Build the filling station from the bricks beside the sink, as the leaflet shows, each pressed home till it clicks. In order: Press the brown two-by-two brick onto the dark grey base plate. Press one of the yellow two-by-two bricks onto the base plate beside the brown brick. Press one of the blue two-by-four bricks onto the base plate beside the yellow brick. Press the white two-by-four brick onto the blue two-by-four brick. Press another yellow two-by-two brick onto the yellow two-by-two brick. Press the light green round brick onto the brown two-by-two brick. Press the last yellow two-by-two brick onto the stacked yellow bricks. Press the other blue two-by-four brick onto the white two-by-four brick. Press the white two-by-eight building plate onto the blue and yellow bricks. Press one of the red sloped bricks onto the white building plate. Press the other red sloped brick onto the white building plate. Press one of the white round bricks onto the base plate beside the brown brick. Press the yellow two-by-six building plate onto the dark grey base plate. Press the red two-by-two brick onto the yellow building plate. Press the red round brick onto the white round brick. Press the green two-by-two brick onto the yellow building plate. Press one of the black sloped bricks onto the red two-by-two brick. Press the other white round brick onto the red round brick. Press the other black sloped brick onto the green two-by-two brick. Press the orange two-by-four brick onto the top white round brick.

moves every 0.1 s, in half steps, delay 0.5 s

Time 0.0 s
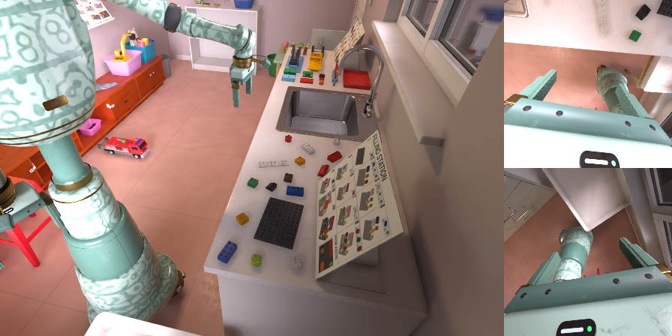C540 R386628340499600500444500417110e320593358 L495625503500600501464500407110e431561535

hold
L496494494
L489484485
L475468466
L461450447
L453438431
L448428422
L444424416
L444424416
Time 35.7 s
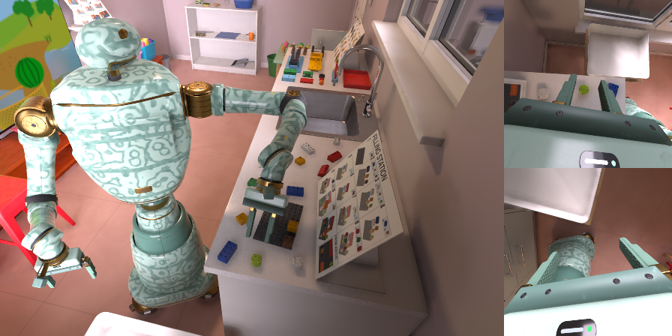C540 R361717369499600500403500474110e321684424 L508658367480582446407501536041e537611467

L545516595517550470503
L544516592518552473500
L544516592519552475500
L544516592520552478500
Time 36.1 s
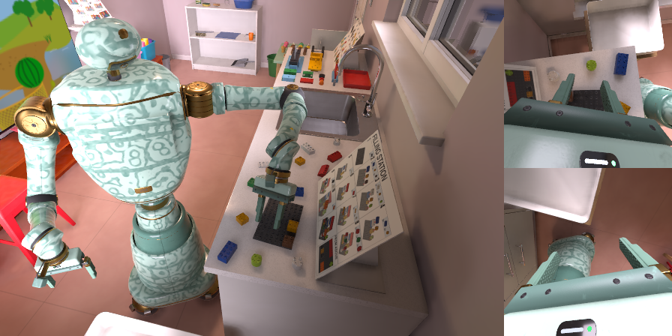C540 R361717369499600500403500474110e321684424 L516661384483587454418513556048e537611480

L547516595522552479500
L548516598520552482500e483506547
L550518599521550485503
L546526593520546489500
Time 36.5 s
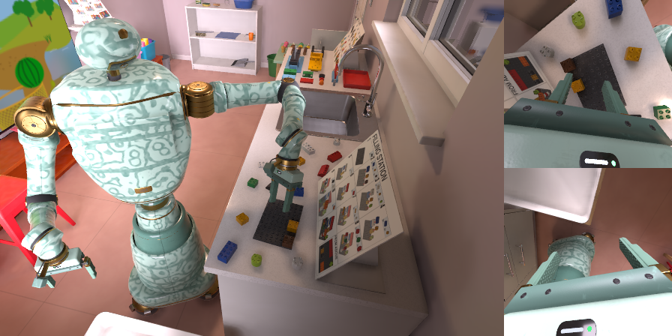C540 R361717369499600500403500474110e321684424 L526665404489595470449520583055e535610493

L540532581516536492500
L526534556510522496500
L514532530505510498500
L506520511
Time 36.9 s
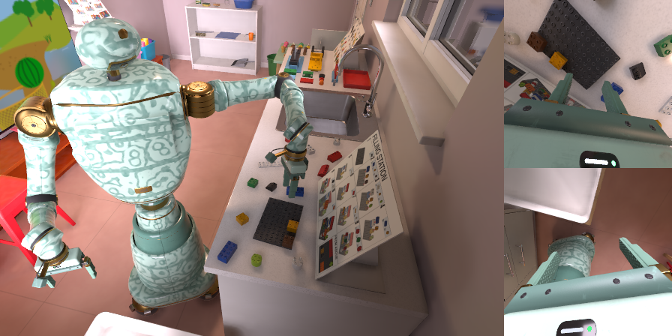C540 R361717369499600500403500474110e321684424 L536668425495599487487512598055e531610504

L501508503
hold
hold
hold
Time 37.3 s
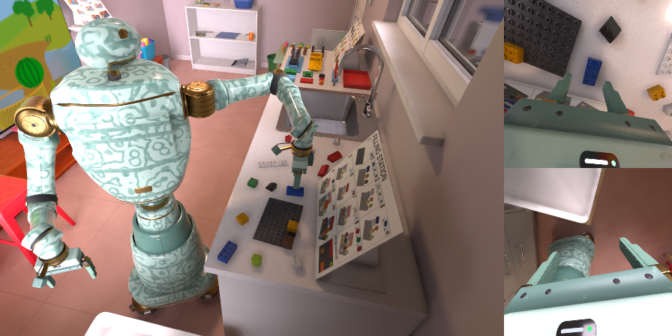C540 R361717369499600500403500474110e321684424 L545675442499600499515501599058e527611512

hold
hold
L498498499
hold
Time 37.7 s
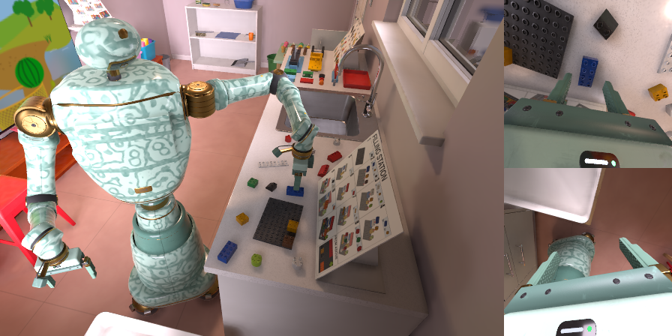C540 R361717369499600500403499474110e321684424 L546678443500600500516500599058e527611512

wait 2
L498522499500498500489e502510496
L494542498500496500500
L496544498
L498536499
L499522502
L499508502
L500502500
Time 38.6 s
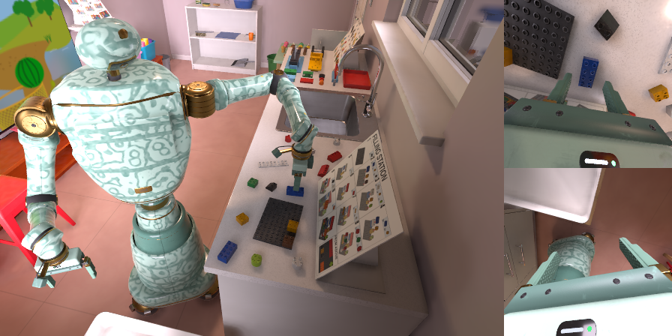C540 R361717369499600500403499474110e321684424 L545680443500600500515500599058e527611512

hold
hold
hold
L500498500500500500460
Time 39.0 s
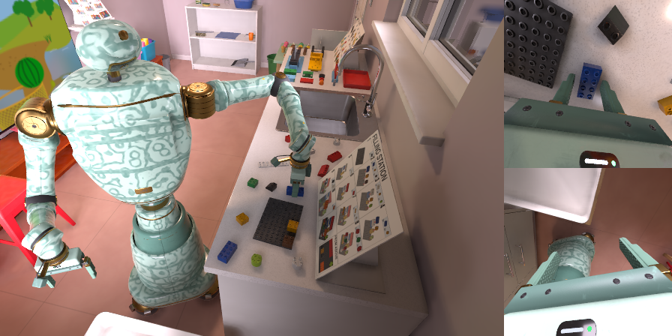C540 R361717369499600500403499474110e320684424 L545687443500600500514500599047e528612510

L500498500500500500460
L500500500500500500460
L499500502498500499490
L498486499500500500490
L500462496500500500490
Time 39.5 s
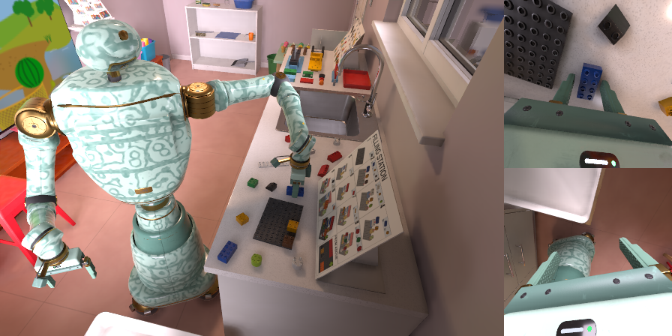C540 R361717369499600500403499474110e320684424 L545688443500600500514500599047e528612510

L499450487500488500500
L498450478500466500500
L500462470500450500500
L500474463500442500500
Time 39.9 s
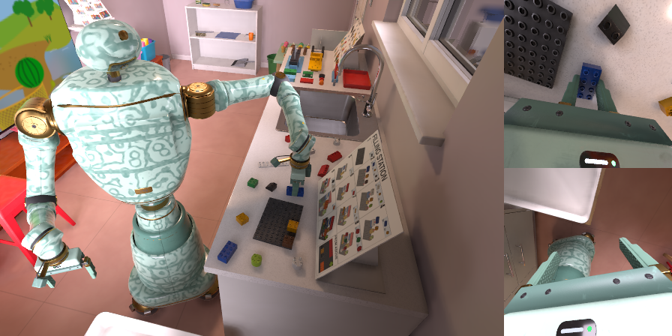C540 R361717369499600500403499474110e320684424 L545687443500600500514500599030e528612510

L500484463500440500500
L499492465499440502500
L501494466499440502500
L501496466500440500500
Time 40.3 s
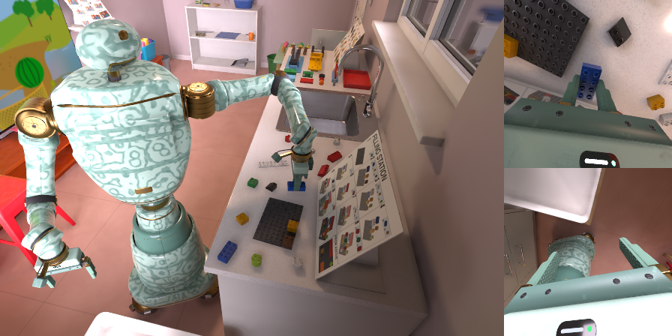C540 R361717369499600500403499474110e320684424 L545677439500600499497501600030e529611509

L500498463500440500500
L498500462500438500500
L499508465500440500500
L500518468498440499500
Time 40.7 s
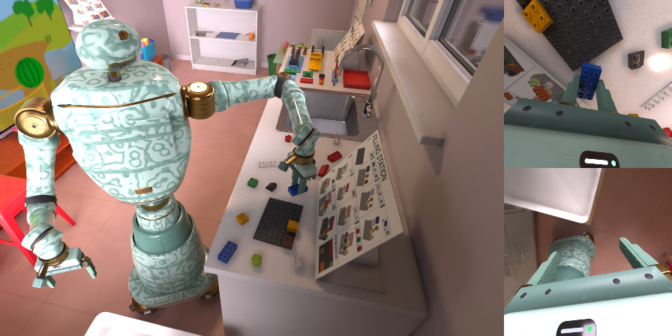C540 R361717369499600500403499474110e320684424 L545675431500600500453500588030e532610503

L499526476498454499500
L500528489500478500500
L499522497
hold
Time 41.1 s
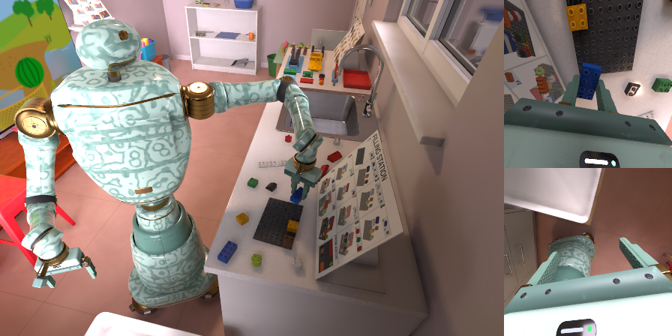C540 R361717369499600500403499474110e320684424 L545675423500600500418500558030e534610495

L499502502500500500500
hold
hold
hold
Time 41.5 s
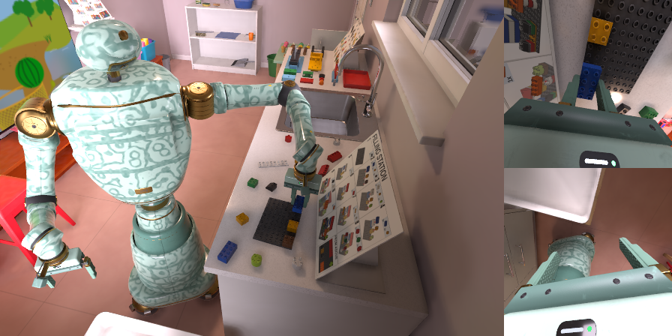C540 R361717369499600500403499474110e320684424 L545680419500600500406500534030e536612489

L500498500
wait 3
L500506500500498500500
L497514501
L497516501
L500512500
L500510500
L500510500
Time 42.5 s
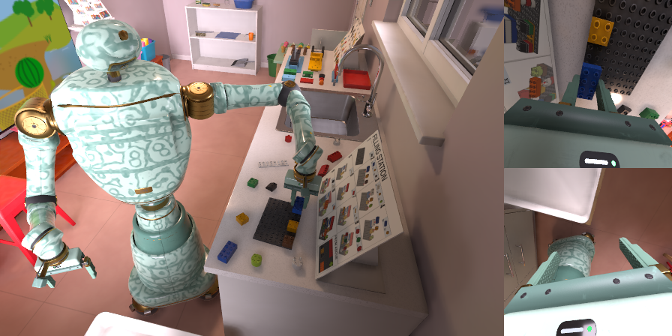C540 R361717369499600500403499474110e320684424 L545681419500600500406500534030e536612489

L499512502
L499516502
L499522502
L499528502
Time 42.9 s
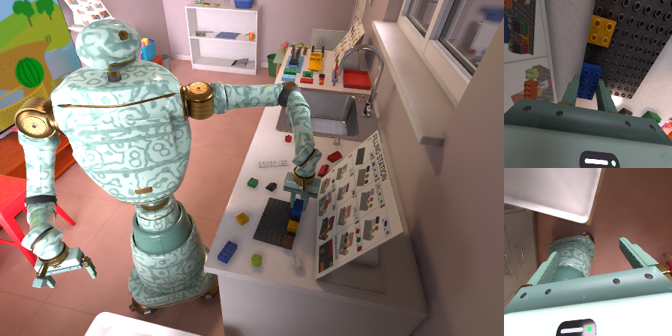C540 R361717369499600500403499474110e320684424 L545684419500600500406500533030e536612488

L499526502
hold
L499518502
hold
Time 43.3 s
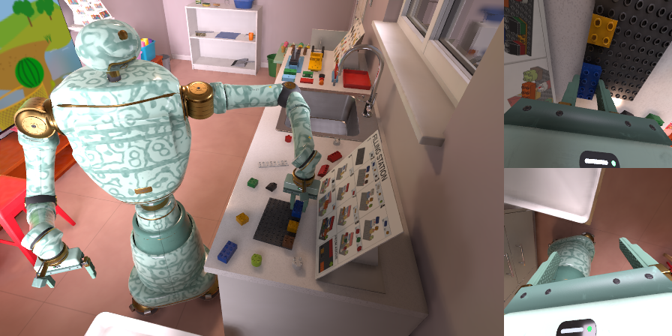C540 R361717369500600500403500474110e320684424 L545686419501600499405501533030e536612488

hold
L499510502
L499502502502500501511
L500500500
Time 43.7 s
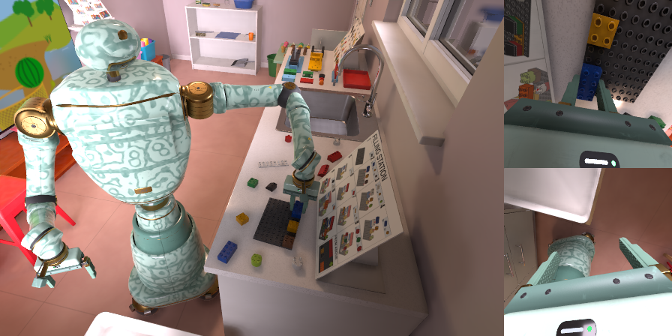C540 R361717369500600500403500474110e320684424 L545687419500600499405501533030e536613488

L500498500500500500500
hold
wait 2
L501474507
L505446519500498500503
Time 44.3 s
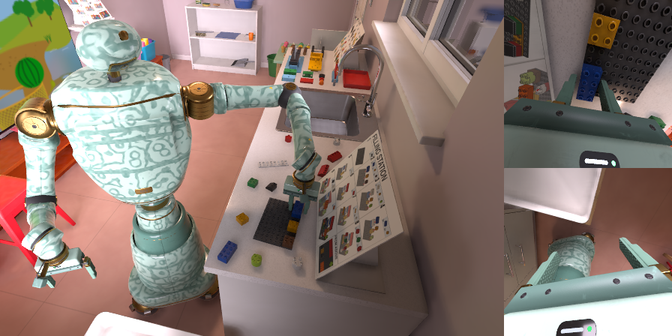C540 R361717369499600500403499474110e320684424 L545687418500600500405500532041e536613487

L512440555500490500500
L520450588500482500504
L527468608500474500500e464476593
L529486618501470503503e455478594
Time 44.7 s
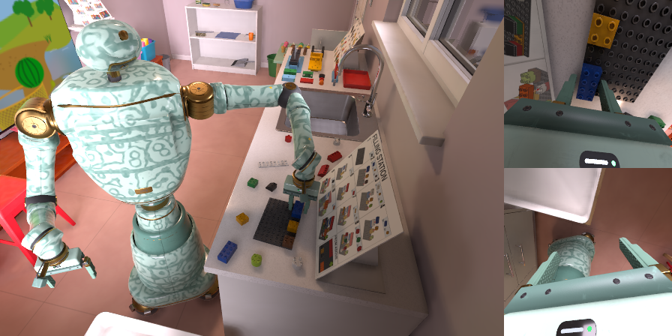C540 R361717369499600500403499474110e320684424 L545686419500600500405500533041e536613488

L530494621501468503500e451482586
L531496623502464501505e447484580
L529496624500462500500e444482572
L529498624500464500500e444486563
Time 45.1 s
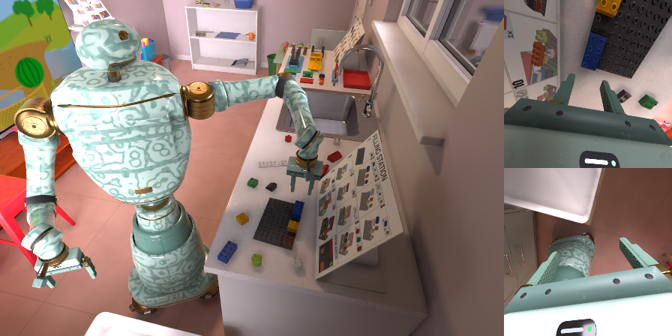C540 R361717369499600500403500474110e320684424 L548674433501600499403501523048e533608500

L530496621502464501500e447490554
L529496618502464501500e451494545
L530496621500466500500e457496536
L530498616500470500500e462500530
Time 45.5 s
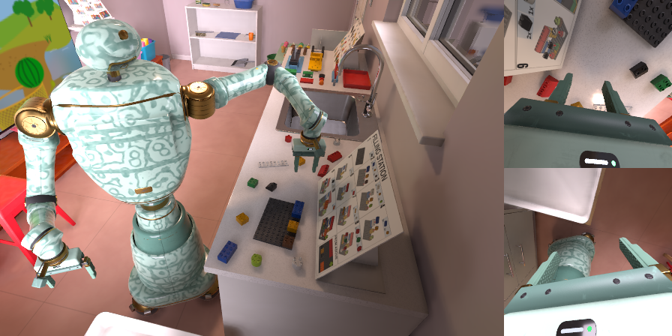C540 R361717369499600500403500474110e320684424 L556673462500600499400500494056e519603523

L527506608502474501500e471506523
L523514596502480501500e480512516
L518524566501486498500
L509530536
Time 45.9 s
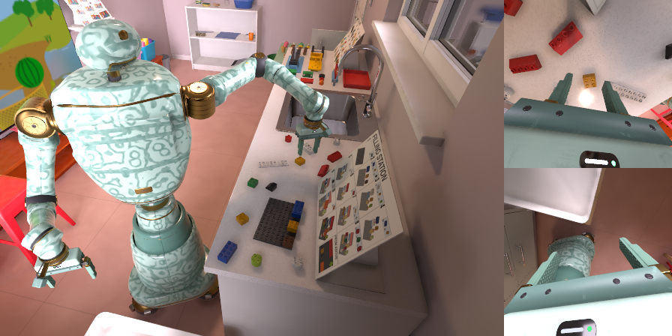C540 R361717369499600500403500474110e320684424 L562672486500600499404500471056e510602532

L503520514
L501508503502500501500
hold
hold
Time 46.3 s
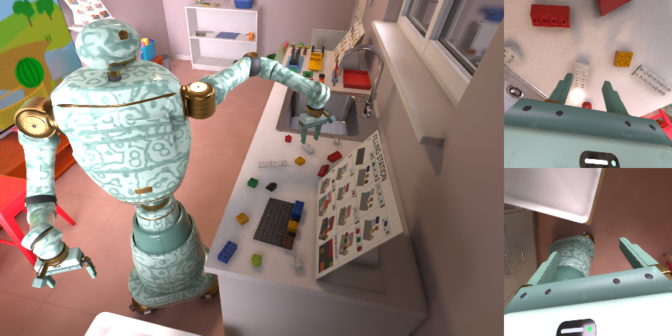C540 R361717369499600500403499474110e320684424 L567674508500600499411499454056e503603537

hold
L500520500500498500492
L501540498
L503544499
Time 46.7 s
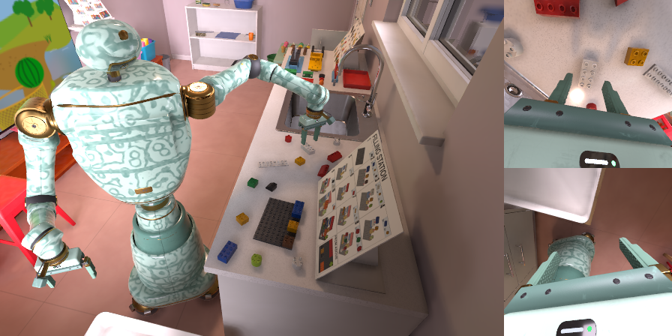C540 R361717369499600500403500474110e320684424 L568678511500600500412500452056e503606538

L501536498e500524500
L500520500
L499506502501500498500
hold
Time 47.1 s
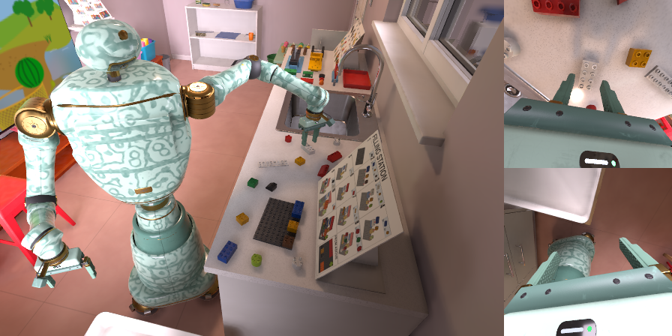C540 R361717369499600500403500474110e320684424 L568681511500600500412500452048e504606537

hold
hold
L500500500500500500460
L500500500500500500460
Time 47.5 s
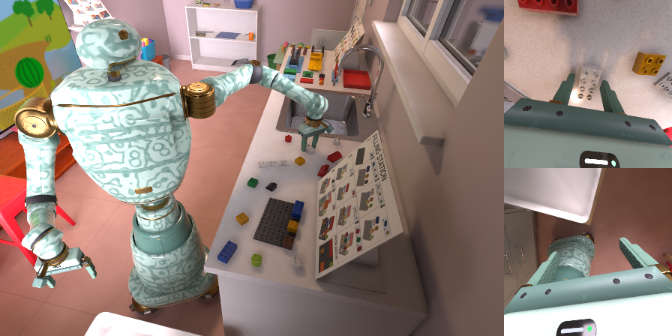C540 R361717369499600500403499474110e320684424 L568688511500600500412500452048e505611537

L500500500500500500460
L500498500500500500490
L499486497500500500490
L497462492500500500490
L491446470500504500500
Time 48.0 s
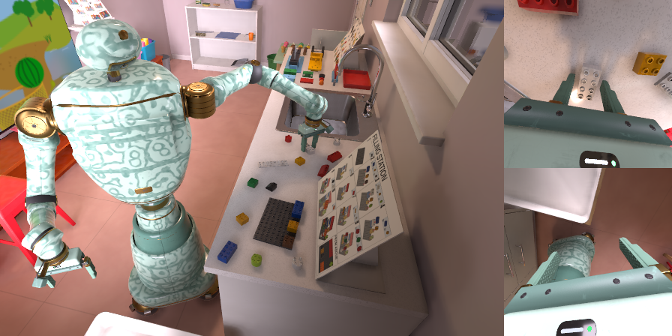C540 R361717369499600500403499474110e320684424 L568688511500600500412500452043e505611537

L483444437500512500500
L477454408499520502500e517476485
L475474394499526502500e526490478
L471488388500528500500e536494470
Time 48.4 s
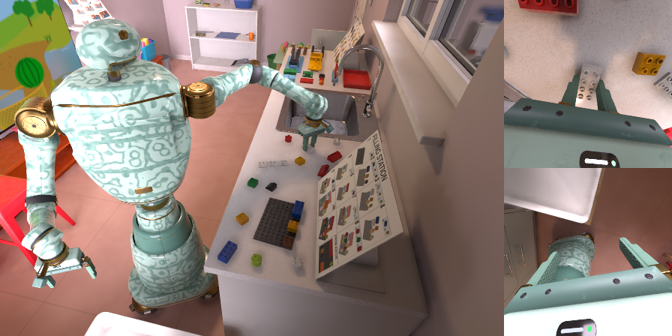C540 R361717369499600500403499474110e320684424 L568687511500600500412500452030e504610537

L469494386500530500500e540500467
L471494386497532501500
L472494385497534501500
L471494386500536500500
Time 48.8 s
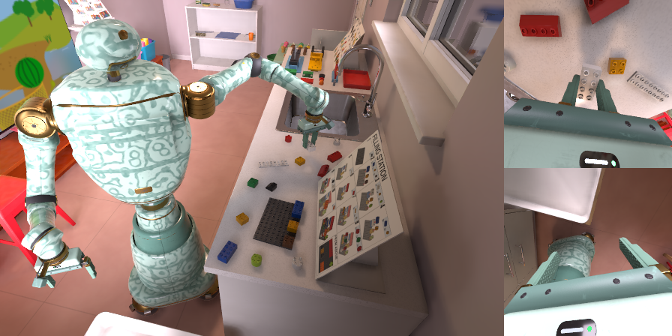C540 R361717369499600500403499474110e320684424 L565675498500600500409501459030e506603536

L471494388500534500500e552516437
L471494386498534499500e550522432
L472494385498532499500e548520425
L472496391500530500500
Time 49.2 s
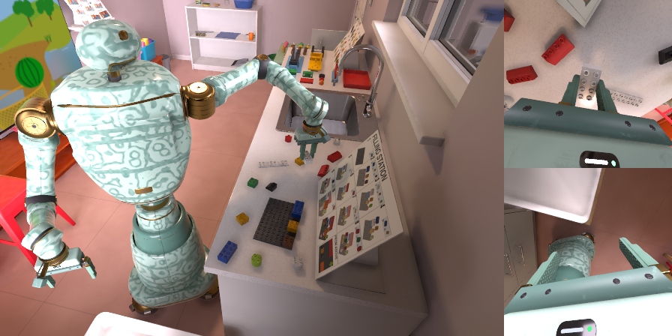C540 R361717369499600500403499474110e320684424 L559674473500600500402500481030e514603528

L474496396500526500500
L476506408498522499500
L479518424498518499500
L488526452498512499500
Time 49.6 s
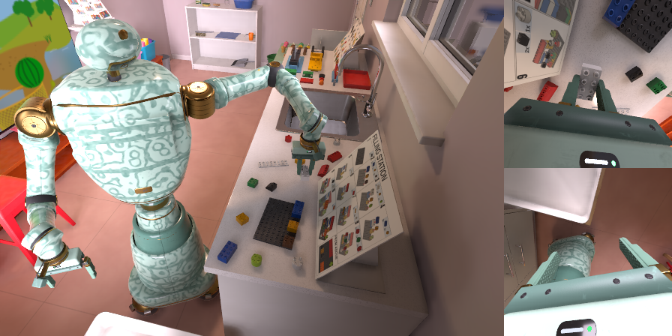C540 R361717369499600500403499474110e321684424 L552672448500600500400500508030e526605514

L496530479
L499522497
hold
L499502502500500500500
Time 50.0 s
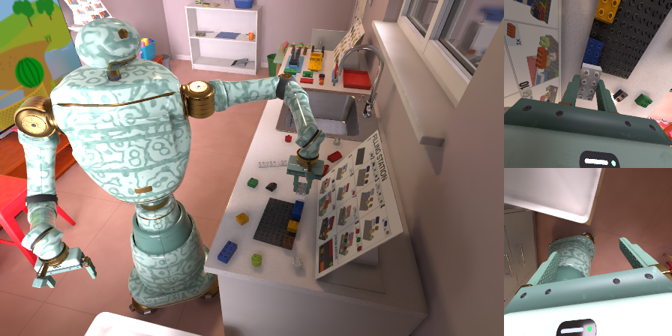C540 R361717369499600500403499474110e321684424 L546673423500600500404500529030e535610492

hold
hold
hold
hold
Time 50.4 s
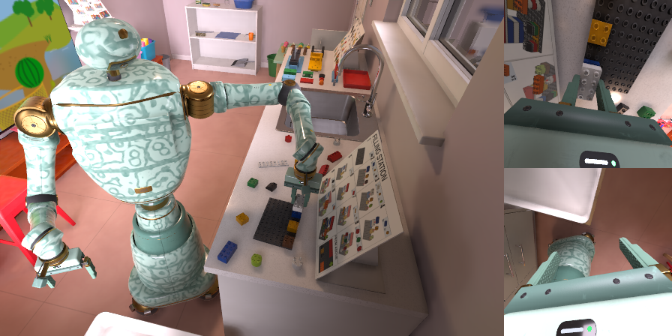C540 R361717369499600500403499474110e321684424 L545679418500600500405500533030e536611489

hold
L500502500
L499508502
L499510502
L500508500
L500510500
L500514500
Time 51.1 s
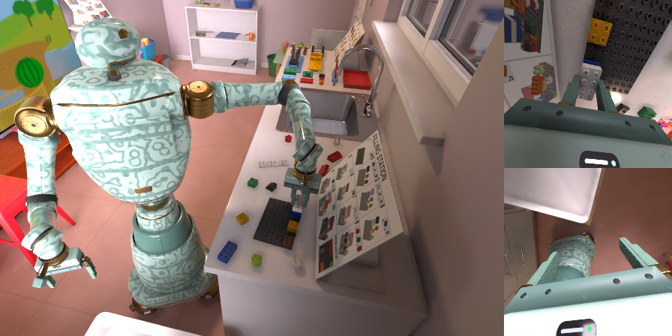C540 R361717369499600500403499474110e321684424 L545679418500600500405500533030e536611489

L500522500
L499528502
L499524502
L499520502
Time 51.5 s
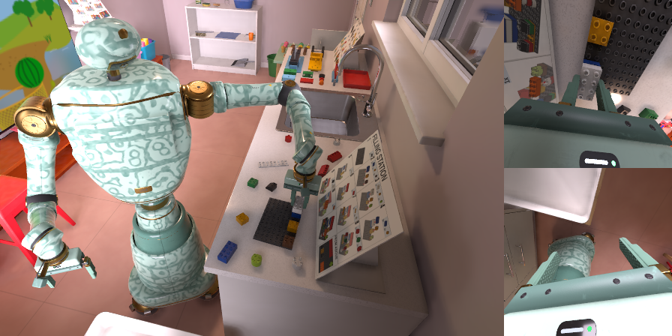C540 R361717369499600500403499474110e321684424 L545681419500600500405500533030e536611489

hold
hold
L499510502
L499502502502500501511
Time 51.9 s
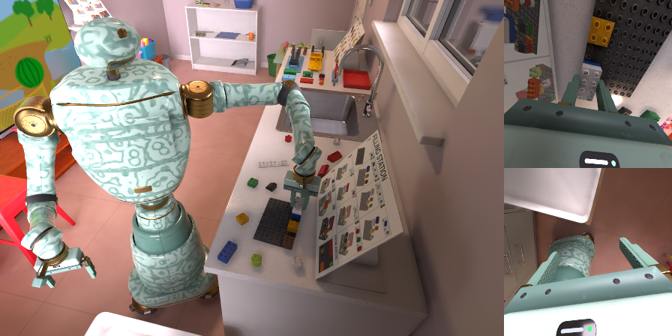C540 R361717369500600500403500474110e321684425 L545682418501600499405501533031e536611488

L499500502
hold
hold
hold
hold
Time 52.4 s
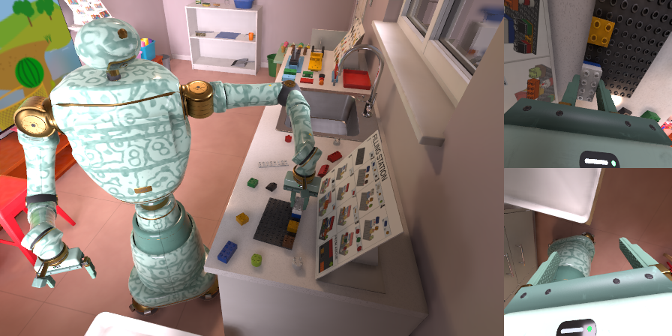C540 R361717369499600500403500474110e321684425 L545682418501600499405501532032e536611488

L501472507
L503446523500496500504
L508444560500482500500
L514454597500466500505e470478587
L518474618499454502500e457482603
L520492625499446502506
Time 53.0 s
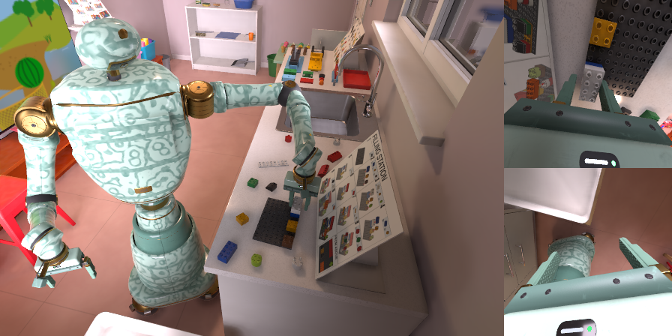C540 R361717369499600500403499474110e321684424 L545682419500600500405500533041e536611488

L519500627501442503500
L518502629502440501500
L520502625500440500500e434482575
L519504622500444500500e436490565
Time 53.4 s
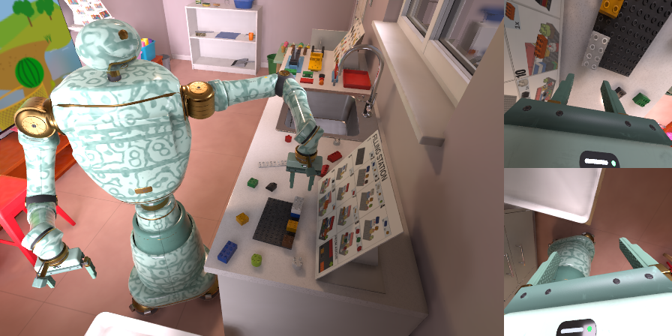C540 R361717369499600500403500474110e320684424 L548671438501600500401501510050e530607507

L518510614501454503500e444494552
L516518602501462503500e453498539
L511528572502476501500e470506525
L505532539501488498500
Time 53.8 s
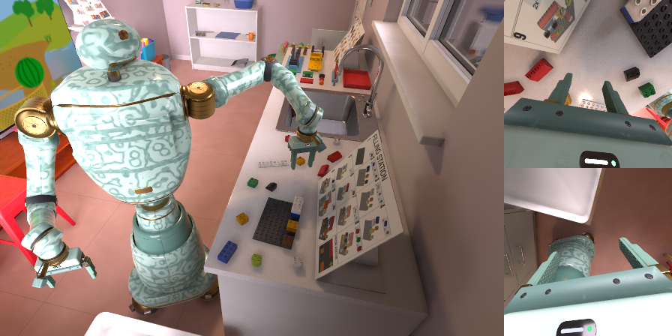C540 R361717369499600500403500474110e320684424 L552671465501600499406500466056e516601526

L503522514
L500508504
hold
L500500500
